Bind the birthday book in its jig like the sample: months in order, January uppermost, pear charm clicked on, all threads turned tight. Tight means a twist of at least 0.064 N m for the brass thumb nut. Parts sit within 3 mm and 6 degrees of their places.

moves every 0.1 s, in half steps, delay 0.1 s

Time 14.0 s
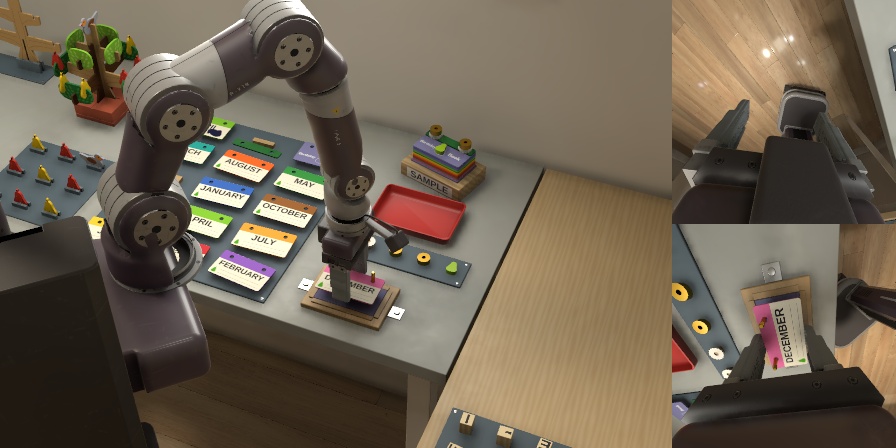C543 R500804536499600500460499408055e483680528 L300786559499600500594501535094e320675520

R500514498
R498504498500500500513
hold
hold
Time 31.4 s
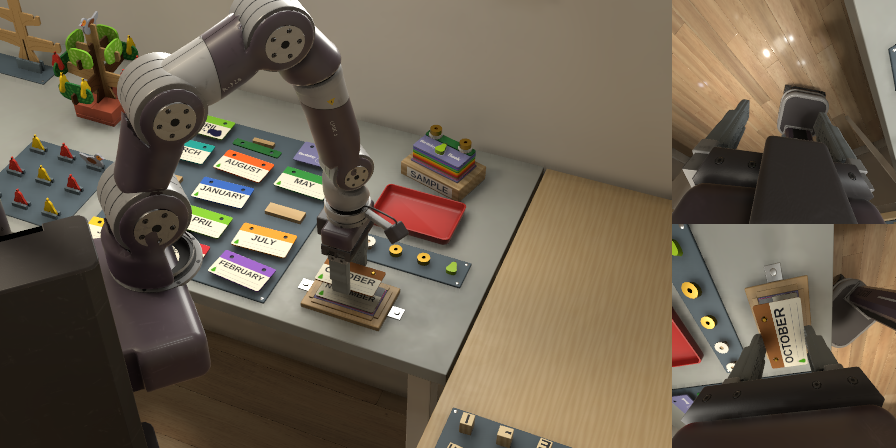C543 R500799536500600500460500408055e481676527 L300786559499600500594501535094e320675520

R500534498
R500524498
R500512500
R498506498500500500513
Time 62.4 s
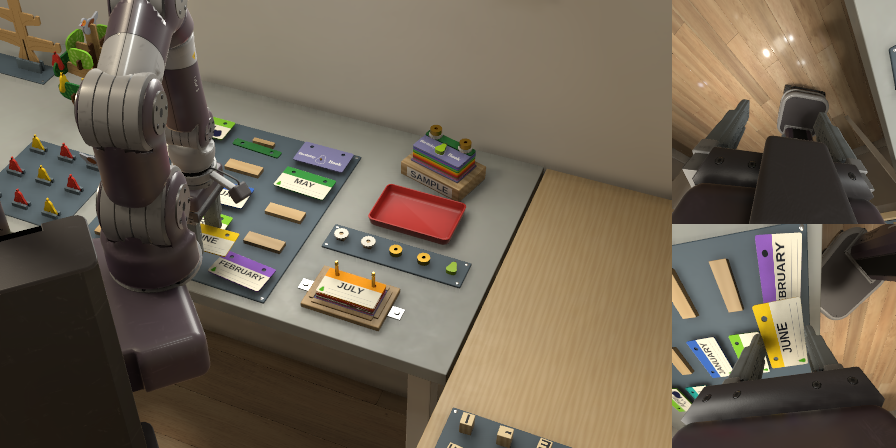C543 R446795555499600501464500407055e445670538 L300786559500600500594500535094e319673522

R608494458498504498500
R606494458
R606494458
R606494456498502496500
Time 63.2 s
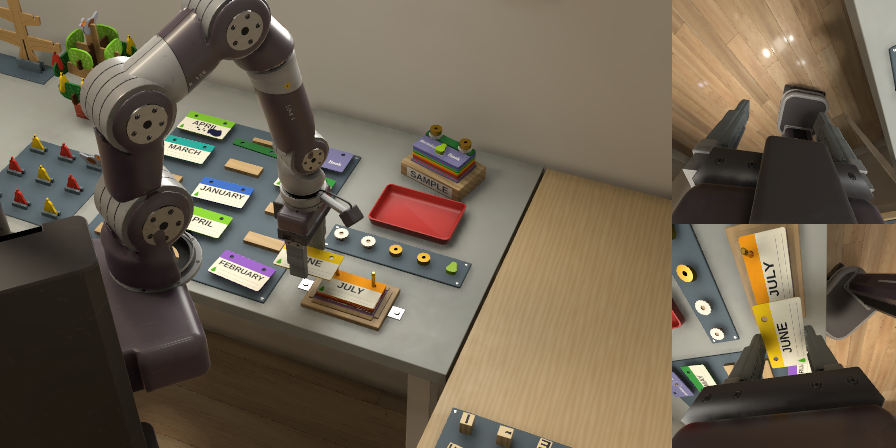C543 R489794540499600500461500408055e469672526 L300786559500600500594500535094e319673522

R561502474500502498500
R539500484
R520498491
R508498494
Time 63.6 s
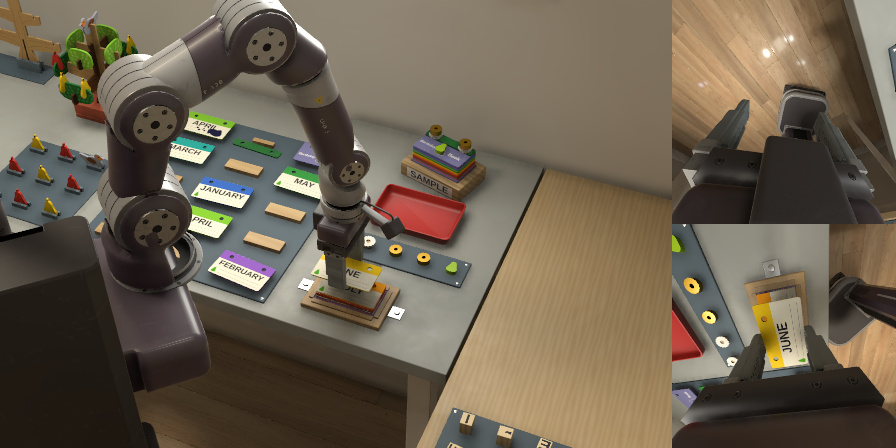C543 R500794536500600501459500409055e474673523 L300786559499600500594501535094e319673522

hold
hold
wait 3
R498500502
R498502504
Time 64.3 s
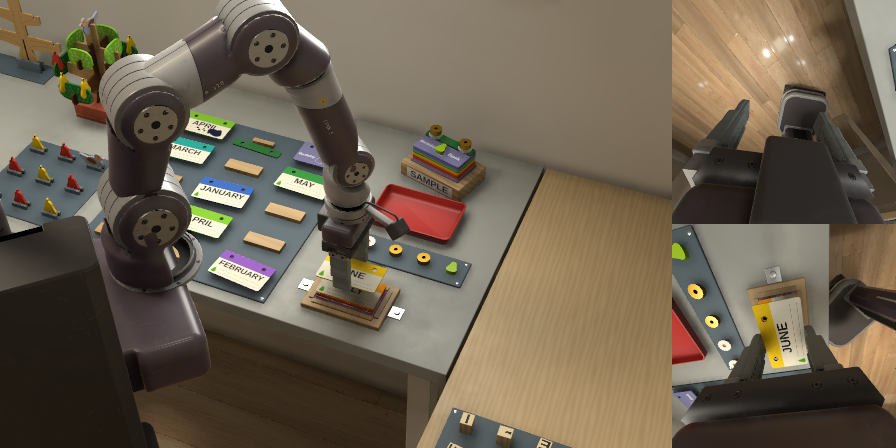C543 R501794535500600500460500409055e474673523 L300786559499600500594501535094e319673522

R498508502
R498512500
R500520498
R500528498
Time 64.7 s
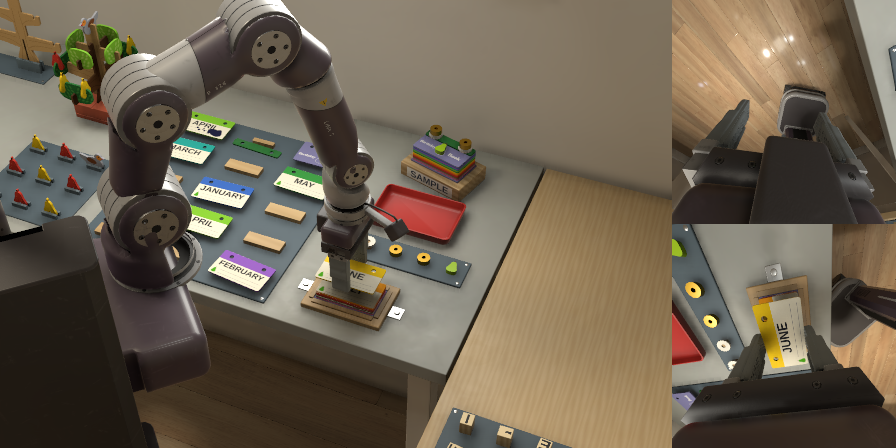C543 R500797536500600500460500409055e476675524 L300786559499600500594501535094e319673522

R500530498
R500528498
R498518498
R498508498500500500513
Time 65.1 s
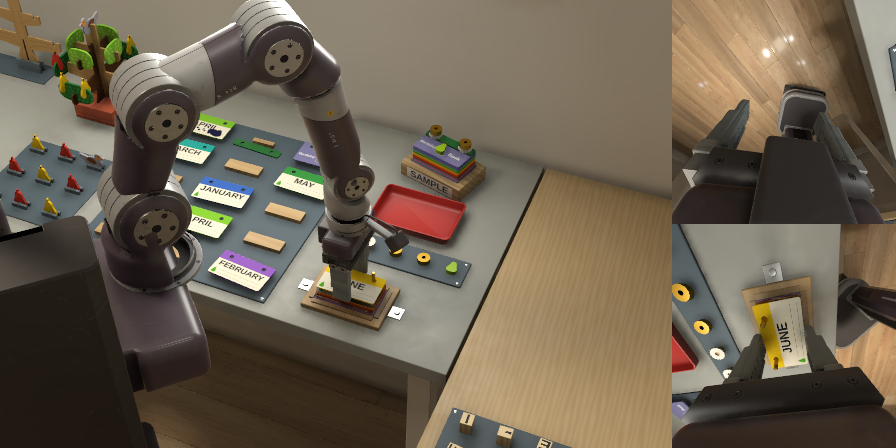C543 R500803536500600500460500409055e479680526 L300786559499600500594501535094e319673522

hold
hold
hold
R500496498
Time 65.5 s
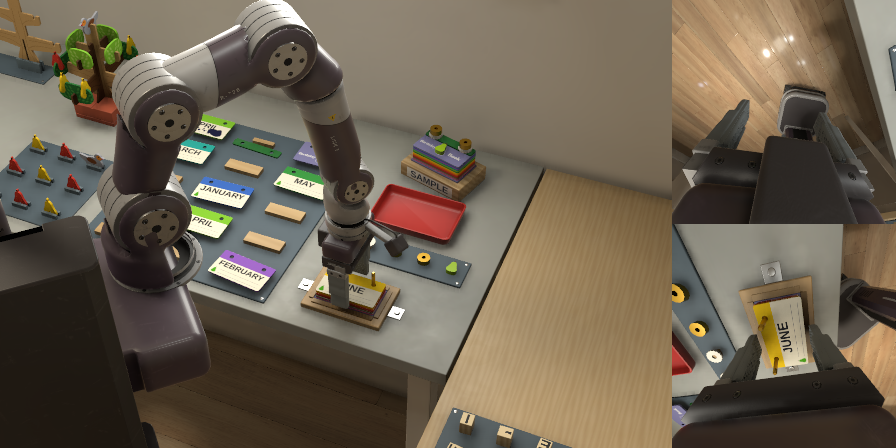C543 R500804536500600500460500409068e479680526 L300786559499600500594501535094e319673522

R500486498
R498474500
R493456514
R489446532
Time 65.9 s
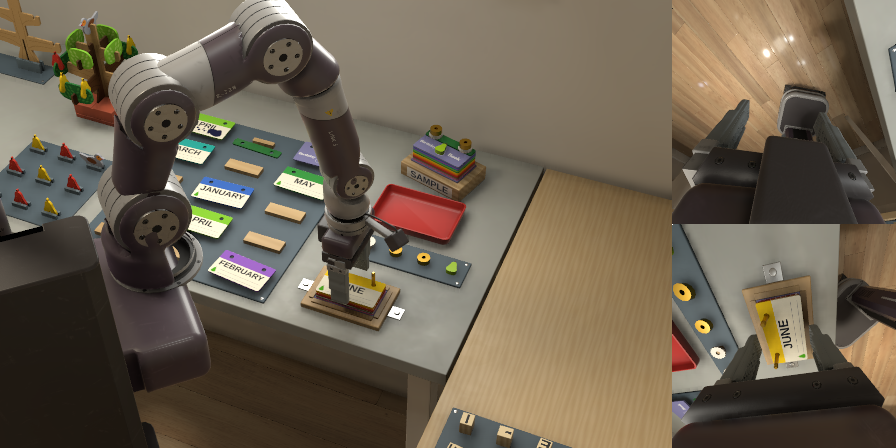C543 R500799537500600500459500409068e476676525 L300786559499600500594501535094e319673522

R482458559
R472480585500502500500
R470498601
R470506603
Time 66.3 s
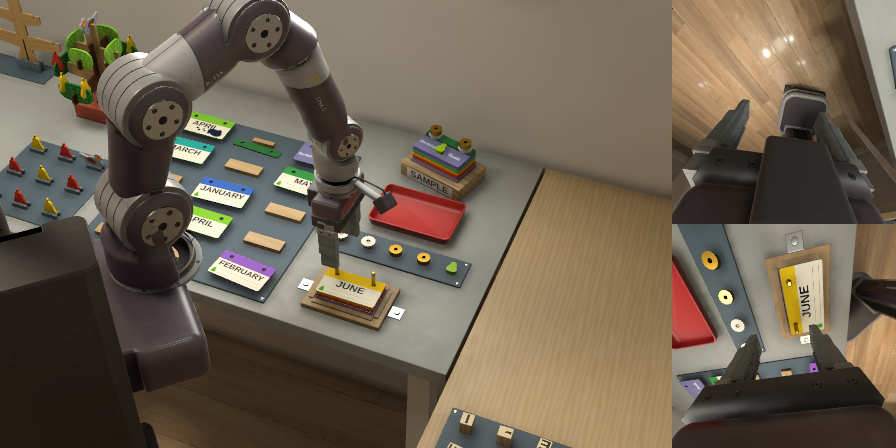C543 R495793553501600499459500409068e470674533 L300786559499600500594501535094e319673522

R470508601502502502500
R468510601
R468512601
R468514601504502500500
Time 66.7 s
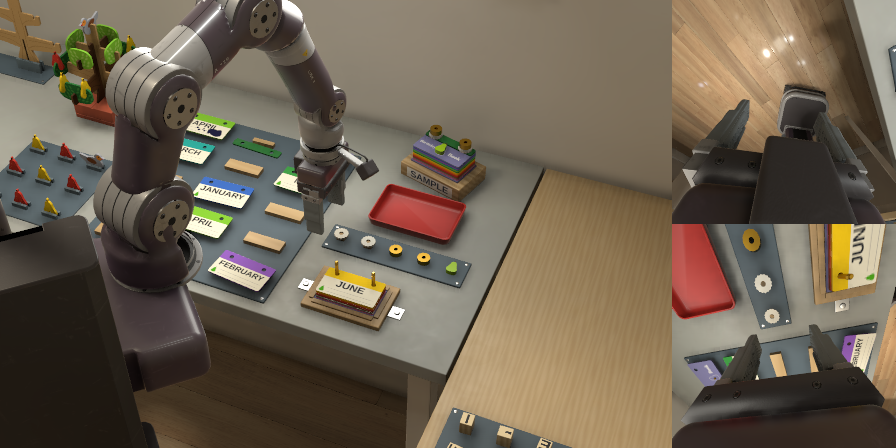C543 R489796574500600499458499409068e467679546 L300786559499600500594501535094e319673522

R470516601
R470514599
R472512591
R475510579
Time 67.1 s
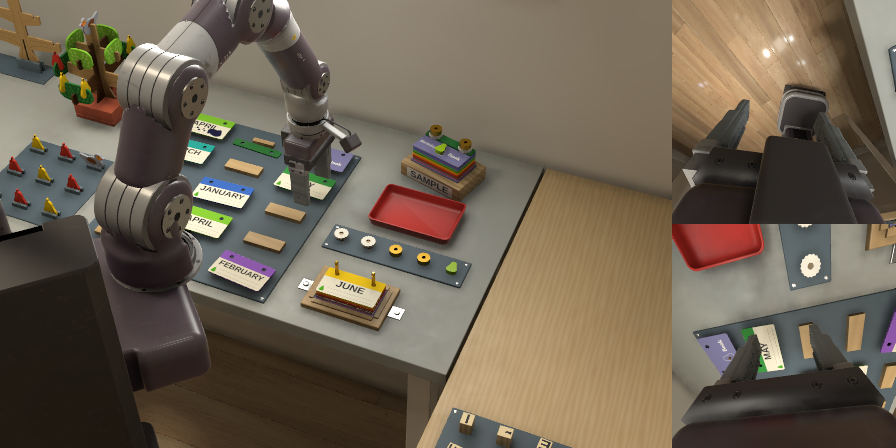C543 R483799596501600499457500410068e463686558 L300786559499600500594501535094e319673522

R482508555502502500500
R489504536
R493500518
hold
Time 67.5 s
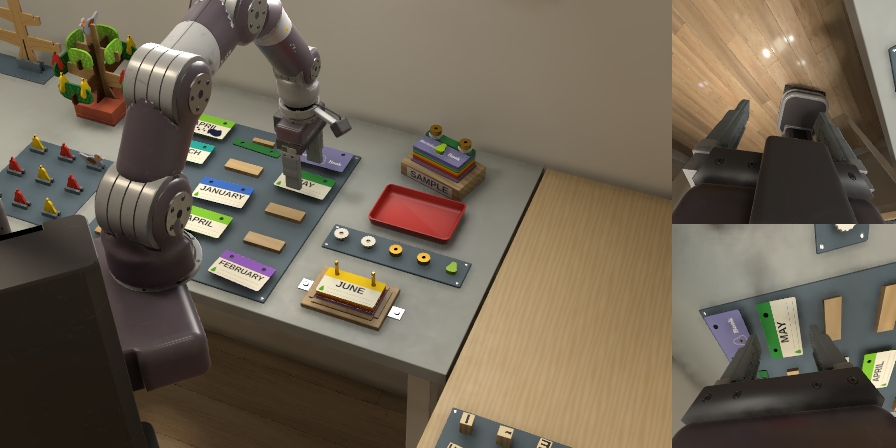C543 R480800603501600500456500410068e461689562 L300786559499600500594501535094e319673522

R498500500
hold
hold
hold
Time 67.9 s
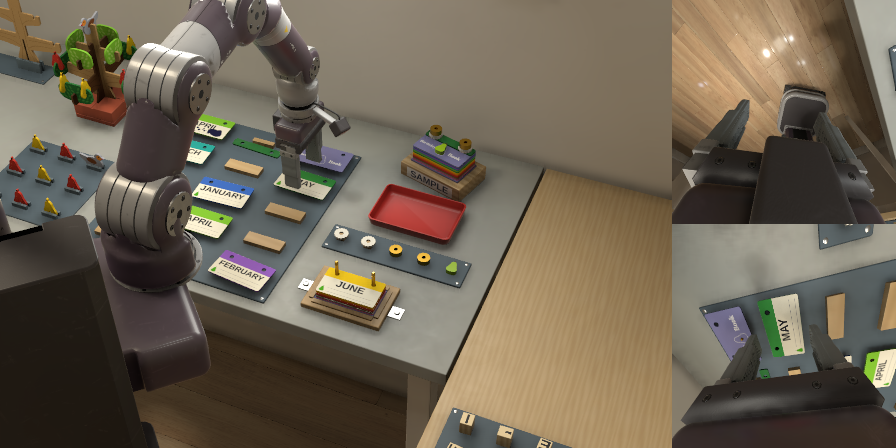C543 R480801604501600500456500410068e461690562 L300786559499600500594501535094e319673522

R500496498
hold
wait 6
R498510498
R498522498
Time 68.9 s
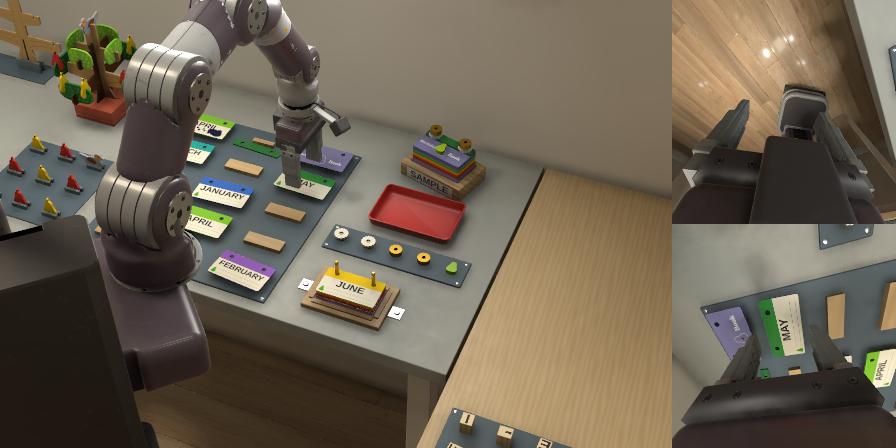C543 R480801604500600500456500410068e461690563 L300786559499600500594501535094e319673522

R500528498
R500528498
R500518498
R498508496
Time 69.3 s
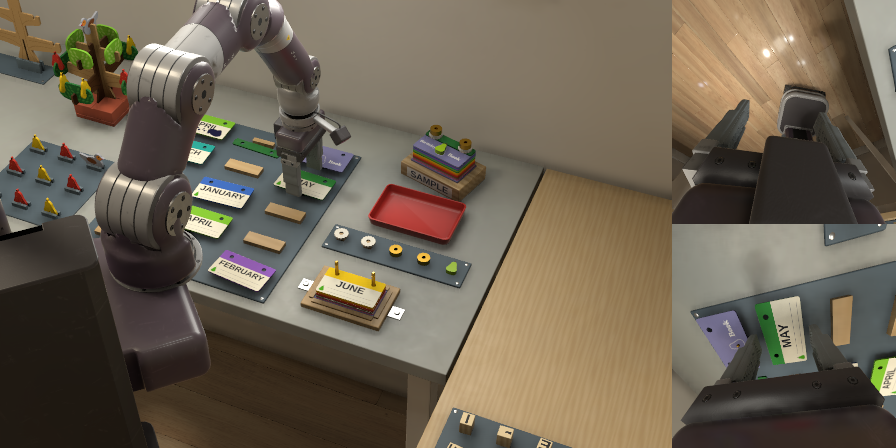C543 R480807604500600500456500410068e462694565 L300786559499600500594501535094e319673522

hold
hold
hold
R500498498500500500484
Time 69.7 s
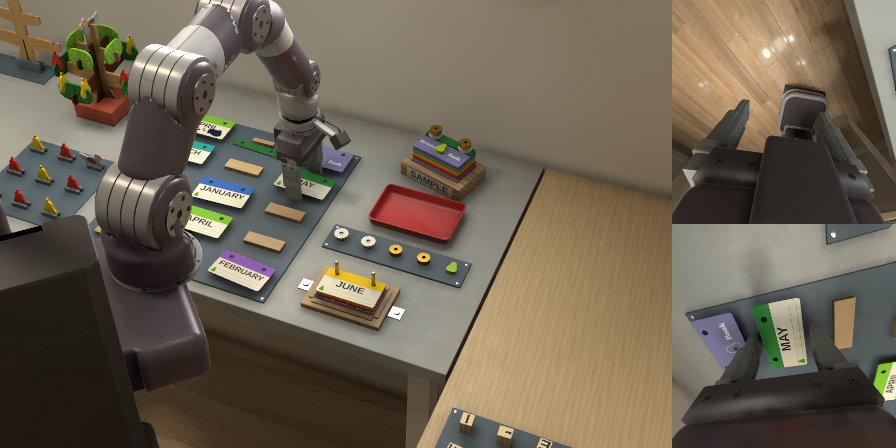C543 R480807603500600500456500410068e462694565 L300786559499600500594501535094e319673522

hold
hold
hold
R498490498500500500495
R498478498
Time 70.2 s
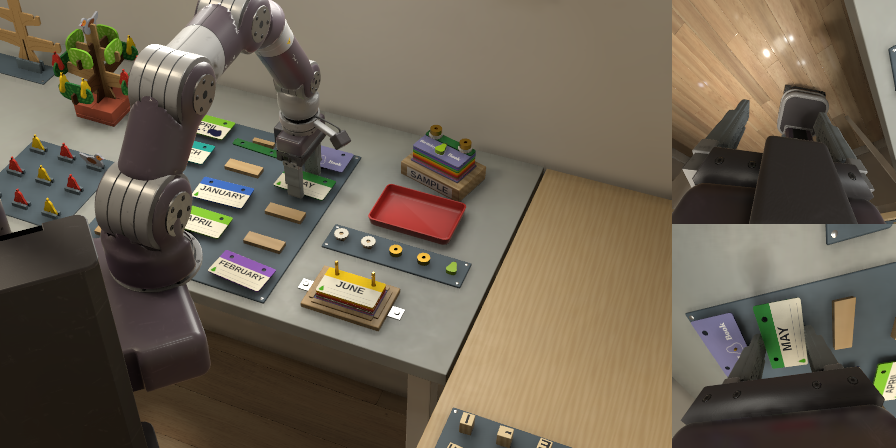C543 R480807603500600500456500410055e462694564 L300786559499600500594501535094e319673522

R505462482
R514452453
R521454423
R528464401500498500500
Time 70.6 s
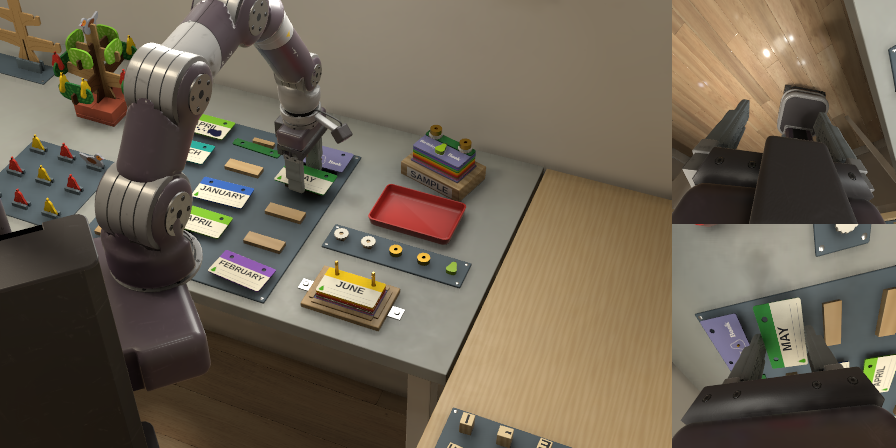C543 R483799595501600501456501410055e463685557 L300786559499600500594501535094e319673522

R531476389
R533484385498498500500
R533488383
R535490383498498500500
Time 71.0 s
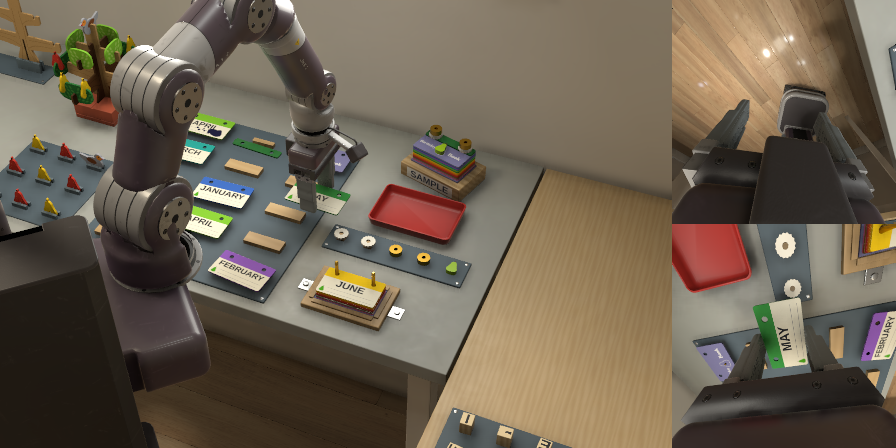C543 R489795575500600501457501410055e467677544 L300786559500600500594501535094e319673522

R535490383498496500500
R535494381
R533498387
R530502393
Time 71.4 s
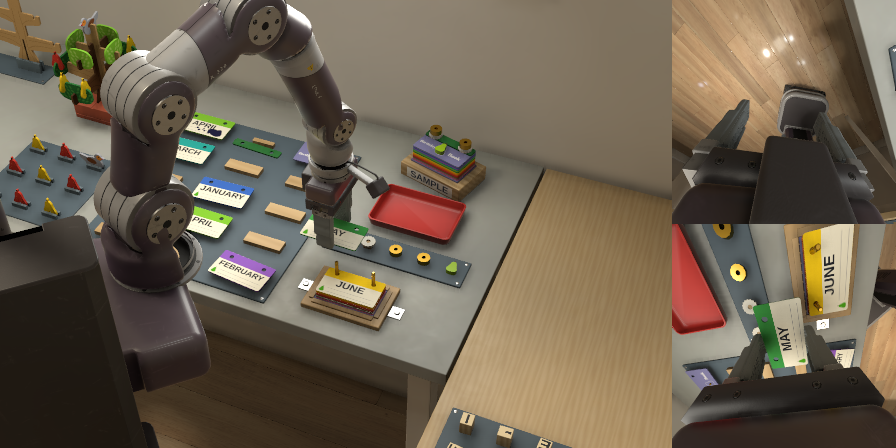C543 R497794549499600501459501409055e472674531 L300786559500600500594501535094e319673522

R524502413496498498500
R517502439e505502468 Le500500502
R509500464
R505498482
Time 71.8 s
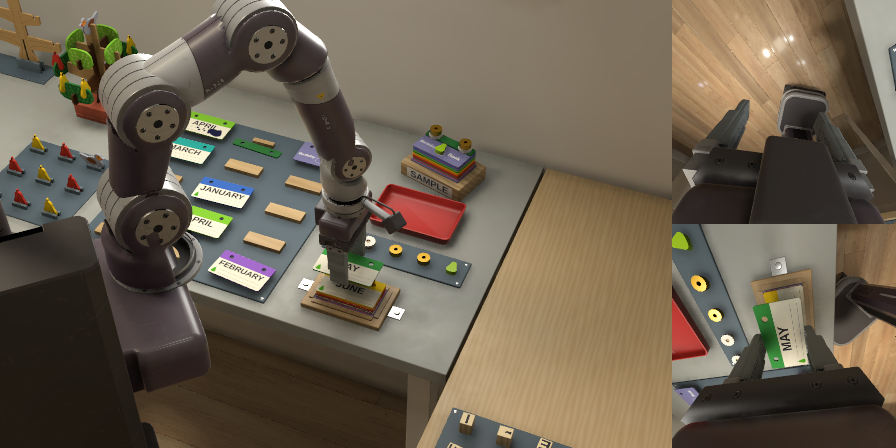C543 R500794537500600500459500409055e474673523 L300786559499600500594501535094e319673522

hold
hold
hold
hold
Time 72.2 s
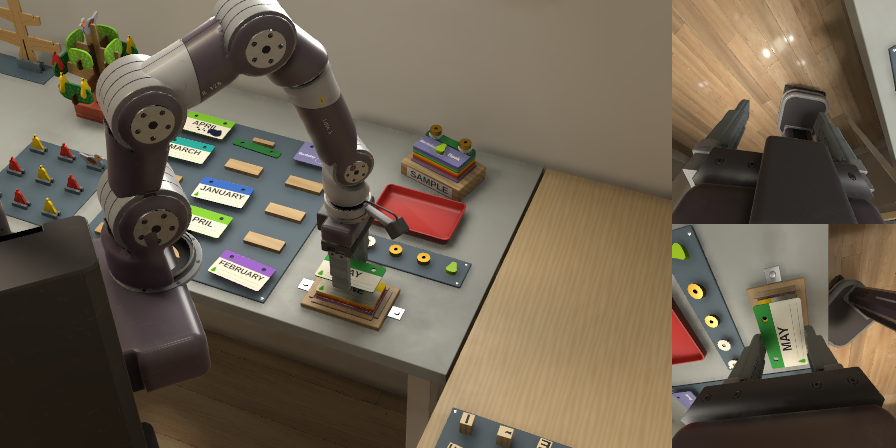C543 R501794535500600500460500409055e474673523 L300786559499600500594501535094e319673522

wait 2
R498500500
R498502502
R498506502
R500512500
R500518498
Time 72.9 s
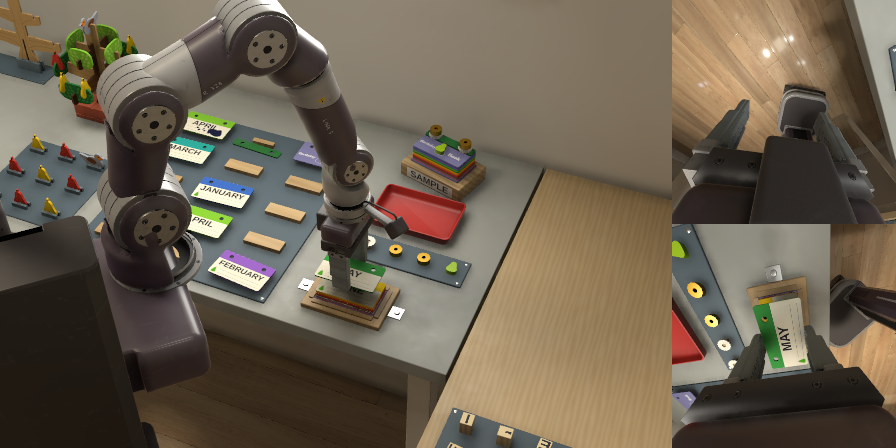C543 R500796536500600500460500408055e475675524 L300786559499600500594501535094e319673522

R500524498
R500528498
R498526498
R498516498
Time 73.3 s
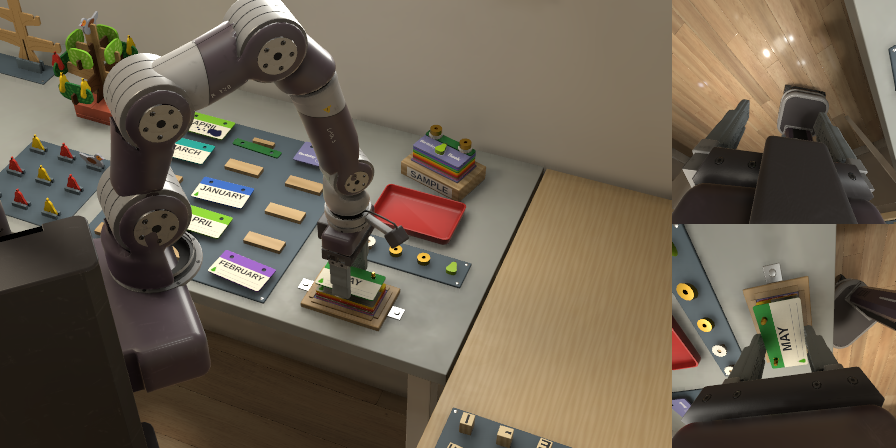C543 R500801536500600500460500409055e478679525 L300786559499600500594501535094e319673522

R500506498500500500513
hold
hold
hold
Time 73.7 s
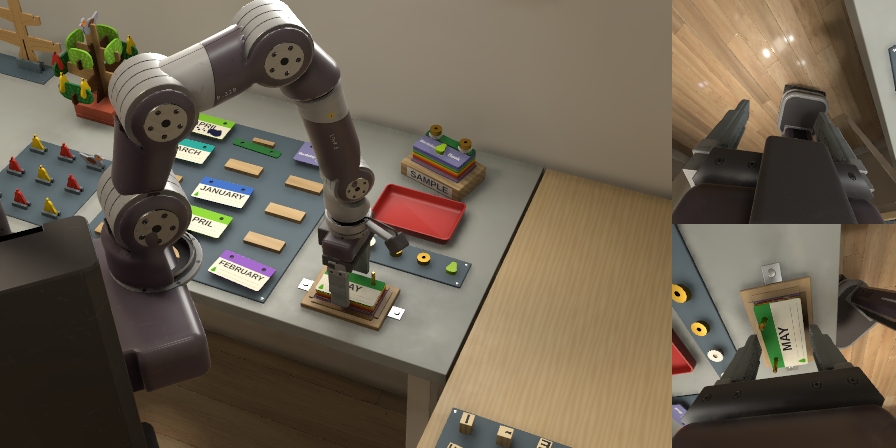C543 R501803536500600500460500409068e478680526 L300786559499600500594501535094e319673522

R498496498
R498486498
R496472502
R480456511
R459450526
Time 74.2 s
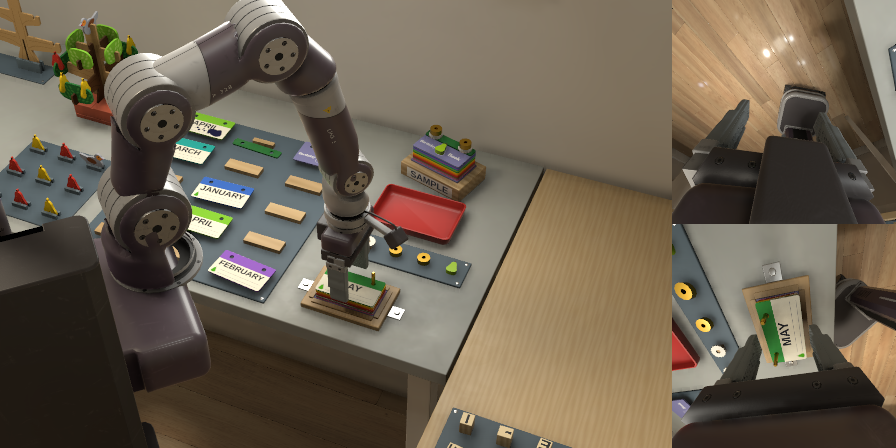C543 R499798537500600500460500409068e475676525 L300786559499600500594501535094e319673522

R434464543
R414486556
R405502562
R403508564502500502500
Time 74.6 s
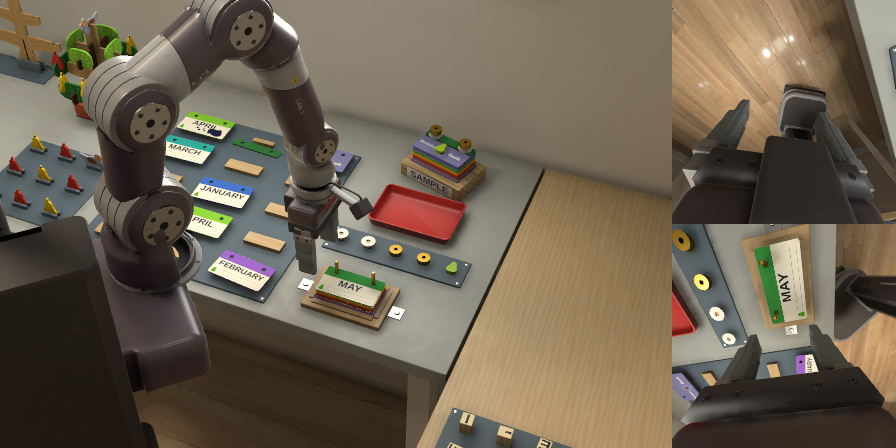C543 R483793548501600499460499409068e463671531 L300786559499600500594501535094e319673522

R403510564
R403512562
R403514562
R403514564
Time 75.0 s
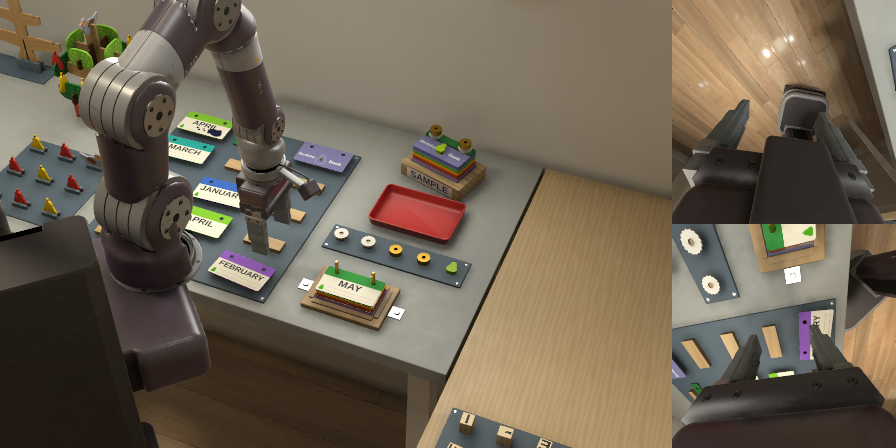C543 R464796561501600499460500409068e453672541 L300786559499600500594501535094e319673522

R403514564
R403514562
R410512556
R420510551
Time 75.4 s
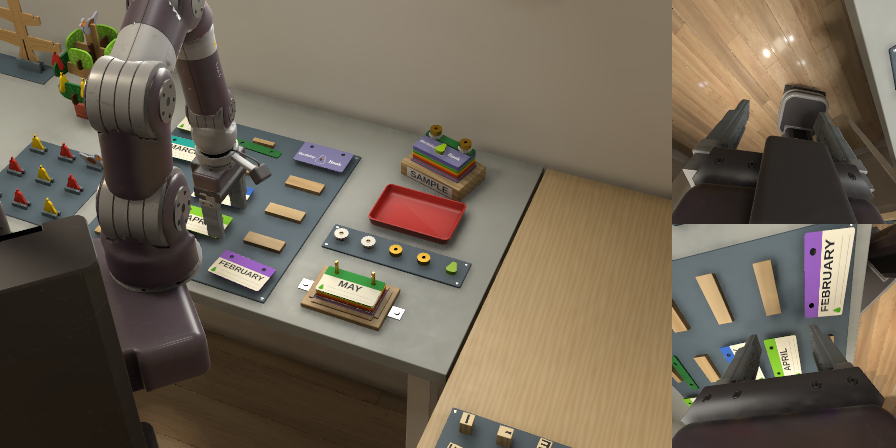C543 R443799575502600499460500409068e441676550 L300786559499600500594501535094e319673522

R440508538
R463504522502500504500
R482502511
R492500504
